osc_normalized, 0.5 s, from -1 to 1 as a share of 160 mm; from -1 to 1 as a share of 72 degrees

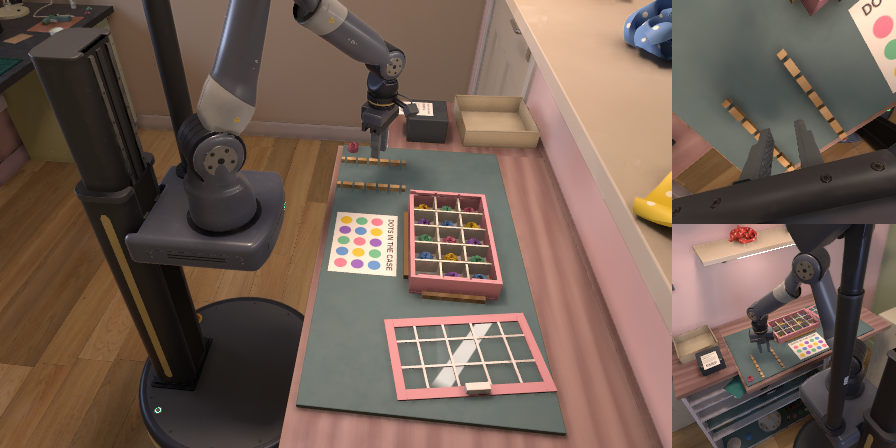R 392 222 92, 0 0 -100, -38 -92 0, 27. Base. Camera 391 -794 734, -8 75 -66, 99 10 0

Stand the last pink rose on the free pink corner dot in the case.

[-0.367, 0.613, -0.049, -0.006, 0.002, -0.263, 0.50, 0.000, 0.000, 0.000]
